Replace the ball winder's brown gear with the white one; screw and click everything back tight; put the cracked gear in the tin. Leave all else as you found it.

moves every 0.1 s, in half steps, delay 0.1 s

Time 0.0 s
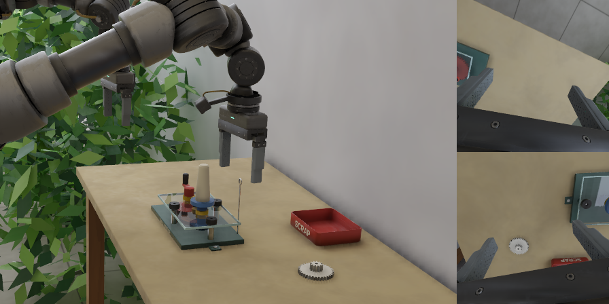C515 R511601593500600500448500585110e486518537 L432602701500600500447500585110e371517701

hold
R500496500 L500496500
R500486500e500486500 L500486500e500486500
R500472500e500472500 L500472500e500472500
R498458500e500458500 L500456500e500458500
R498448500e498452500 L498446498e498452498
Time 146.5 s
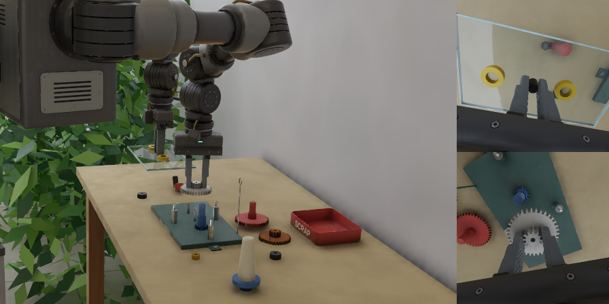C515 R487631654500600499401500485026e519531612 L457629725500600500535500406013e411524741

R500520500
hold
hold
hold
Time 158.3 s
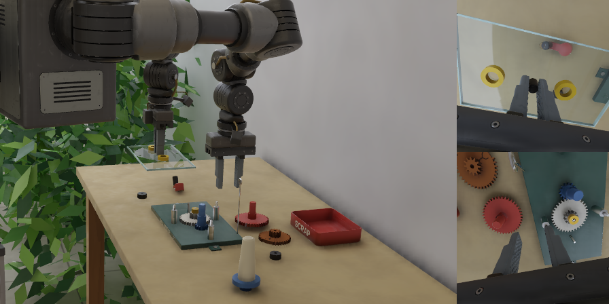C515 R509628657499600500407499464035e524529607 L457629725500600500535500406013e411524741

R571506512
R537522507
R512528502
R500520500
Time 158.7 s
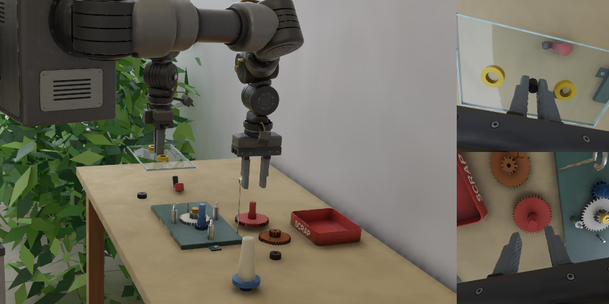C515 R521630660499600500407499464035e525529606 L457629725500600500535500406013e411524741

hold
hold
hold
hold
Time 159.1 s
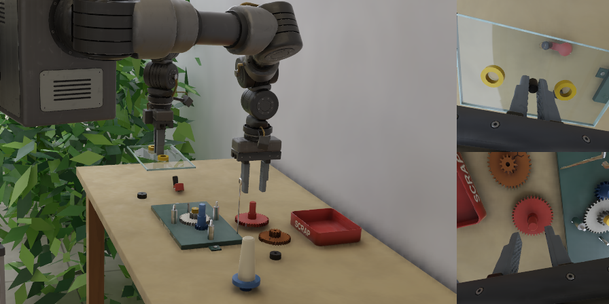C515 R521632660499600500407499464035e524531607 L457629725500600500535500406013e411524741

R500514498
R501530496
R501546496
R500552498500502498500
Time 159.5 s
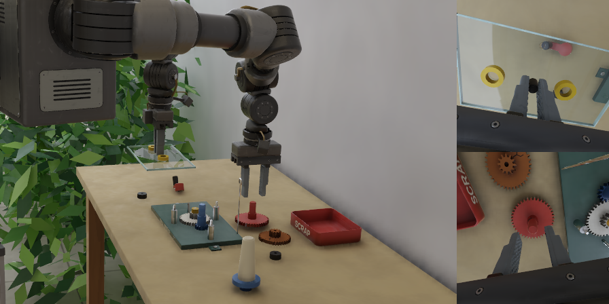C515 R521636659499600500407499464035e524533607 L457629725500600500535500406013e411524741

R500546500
R498534500
R500516500
R500506500
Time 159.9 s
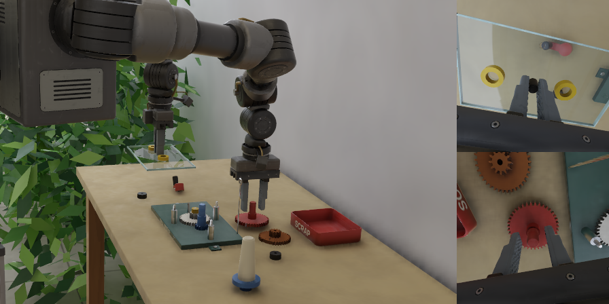C515 R521644659500600500406500465035e522540608 L457629725500600500535500406013e411524741

hold
R498500498500500500465
hold
hold
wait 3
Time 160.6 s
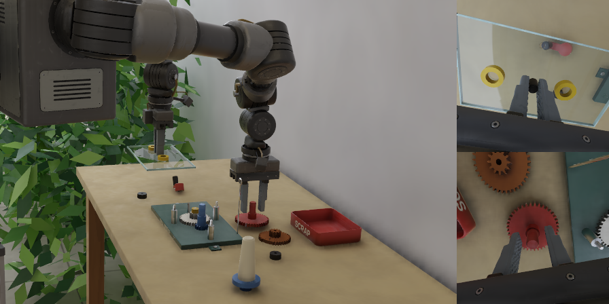C515 R521644659500600500406500465035e522540608 L457629725500600500535500406013e411524741

hold
hold
hold
hold
R500482500
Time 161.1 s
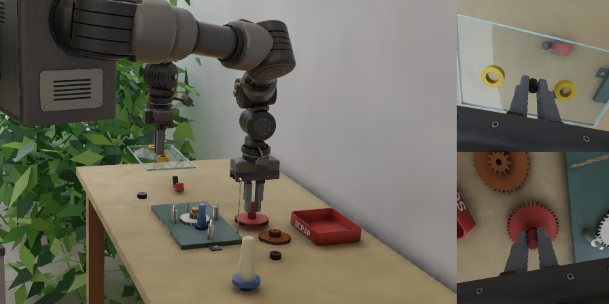C515 R521644659500600500406500465015e522540608 L457629725500600500535500406013e411524741

R500462500
R496442501e510450497
R484434502e508444499
R455436506e501454506
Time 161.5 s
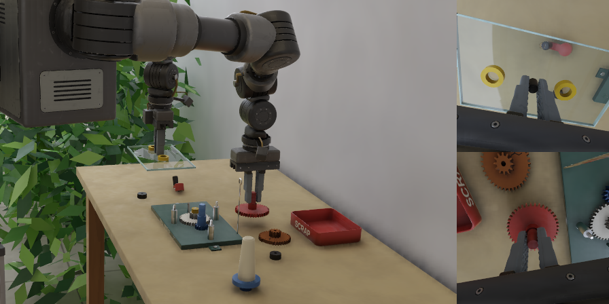C515 R521636659500600500406501465015e523535607 L457629725500600500535500406013e411524741

R426446512e490466515
R401462516
R386474518
R382482520
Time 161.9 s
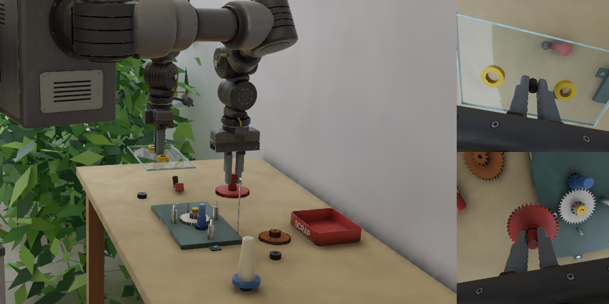C515 R503626662501600500406501465015e520527612 L457629725500600500535500406013e411524741

R384490518
R405504513
R432516509
R465524505
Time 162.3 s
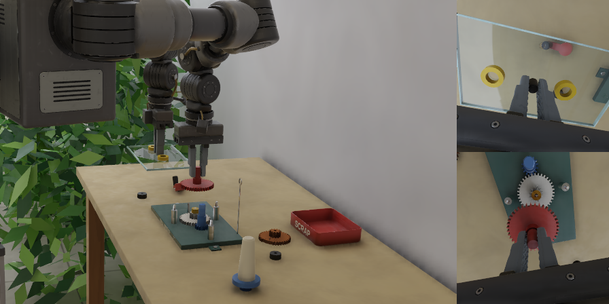C515 R484626665501600500406501465015e512530619 L457629725500600500535500406013e411524741

R488526502
R500518500
hold
hold
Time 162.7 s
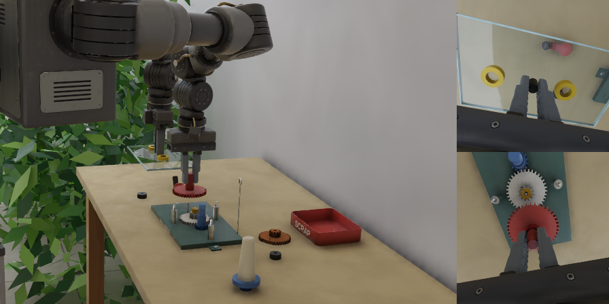C515 R482630666500600500406500465015e510533620 L457629725500600500535500406013e411524741

hold
R498506498500494500500
R498516498500490500500
R498520498500492500500
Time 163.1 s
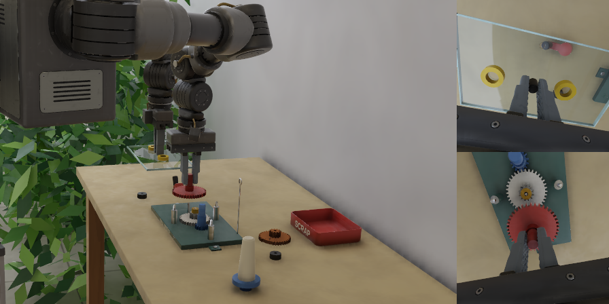C515 R482632666500600500408500461015e510533620 L457629725500600500535500406013e411524741

R500516500
R500514500e495504503
R500512500
R500508500
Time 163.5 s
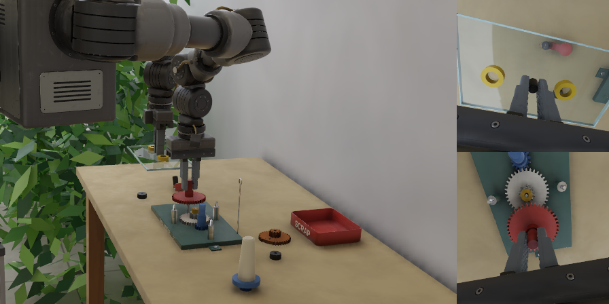C515 R482635666500600500408500460015e509535621 L457629725500600500535500406013e411524741

hold
hold
hold
R498510498
R498522498
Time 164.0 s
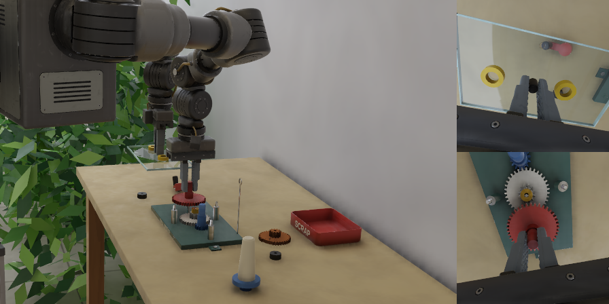C515 R482636666500600500408500460015e509536621 L457629725500600500535500406013e411524741

R500530498
R500528498
R500518498
hold
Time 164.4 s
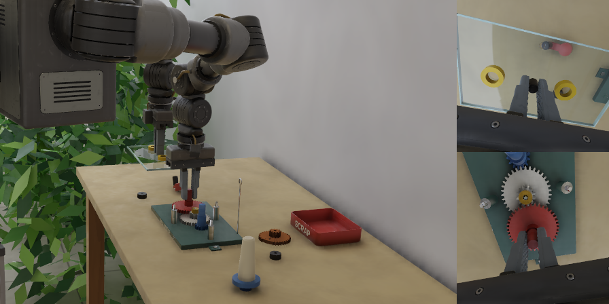C515 R482641666500600500408500460015e509539621 L457629725500600500535500406013e411524741

hold
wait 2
R500500498500500500520
hold
hold
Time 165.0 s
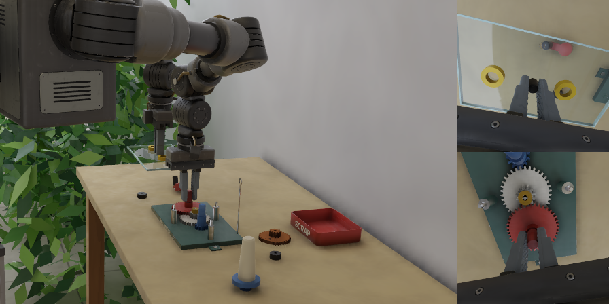C515 R482641666500600500408500460023e508540621 L457629725500600500535500406013e411524741

hold
R500486500
R500466500
R505442493500492500500
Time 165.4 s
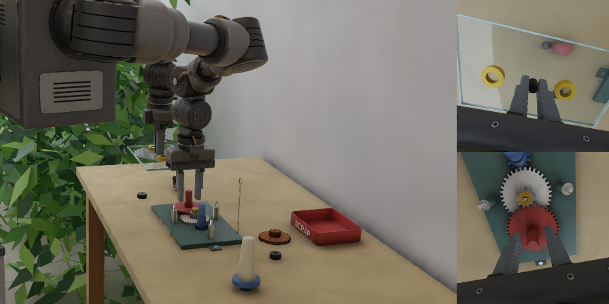C515 R482640666500600500408500460035e509538620 L457629725500600500535500406013e411524741

R515428480498480502500
R538426459498458500505 L504496488
R564434434500434500500e562420444 L513496467
R583444413500412500500e573418423 L524494445
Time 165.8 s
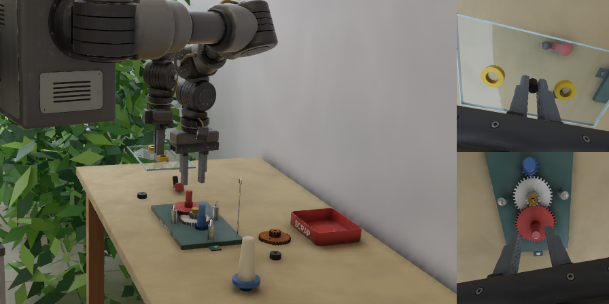C515 R486628662500600500415500448035e514529617 L457629724500600500535500407013e411524741

R592452402500402502500e573426411 L532492428
R597458396500398502500e571432399 L536492416
R597456396500396502500e564432392 L538492412
R595460398498396500500e551440394 L534494414
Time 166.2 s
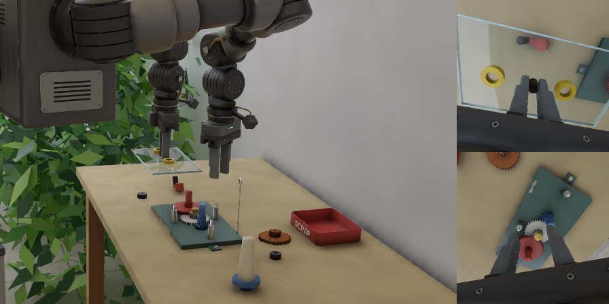C515 R505617641500600500471500404040e532511595 L464628709500600500535500406013e423524735

R595458400498394500500e544442389 L536492414
R595466400500394500500e543468379 L534492414
R591478402500398500500e541494377 L534492414
R576508416500416500500e534522398 L536492414
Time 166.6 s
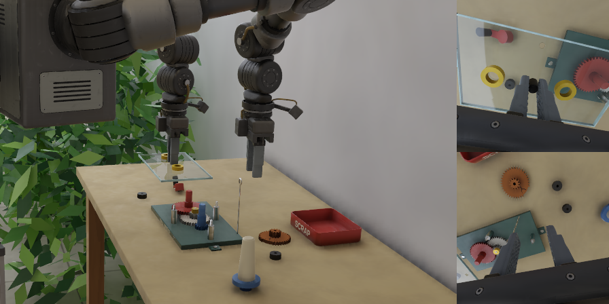C515 R524610622500600500541500409040e540504571 L471627693500600500535500406013e436525727

R552540445500442500500e525544439 L538492414
R528576472498468500500e520578474 L536494416
R509604491e514600498 L536494418
R502614498e510612503 L536494416
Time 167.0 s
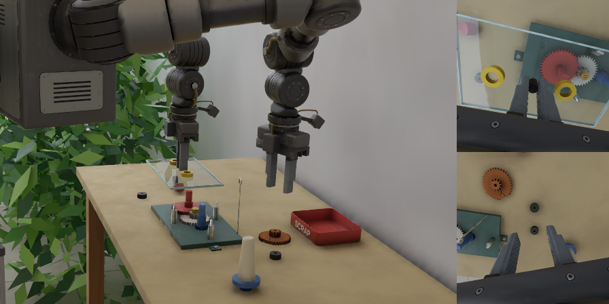C515 R534619611500600500570500429040e545517563 L478626675500600500535500406013e448526715

R500602500 L536492414
R500574498 L534498418
R498550498 L531508424
R498530502 L522520443
